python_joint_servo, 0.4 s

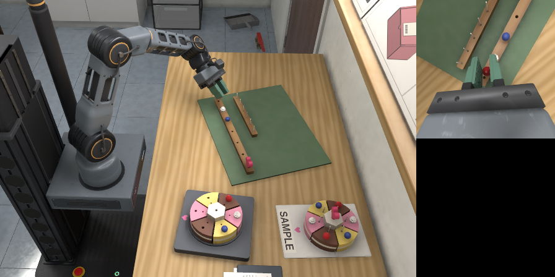R joints -46 17 104 -51 64 -71, 469 236 80, 57 -42 -71, -59 -81 0, 17. Torso joints 283. Base. Camera 467 -886 1002, -3 70 -72, 100 4 0
arm.servo_j([-0.807, 0.304, 1.807, -0.899, 1.114, -1.248])
arm.gripper.move(0.017)
torso.move(0.283)
base.move(0.000, 0.000, 0.000)

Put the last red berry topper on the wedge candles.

arm.servo_j([-0.563, 0.170, 1.899, -0.886, 1.137, -1.270])
arm.gripper.move(0.015)
